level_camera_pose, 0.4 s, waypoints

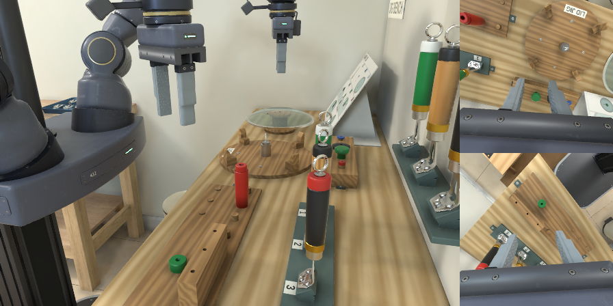R -84 130 504, 0 100 -1, -60 0 80, 60. L 128 130 931, 0 100 0, 8 0 100, 37. Base. Camera 421, -1 37 93, 100 3 0
R479533376500600499440500580060 L532532483500600500508500600037 B500500500

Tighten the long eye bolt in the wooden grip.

done
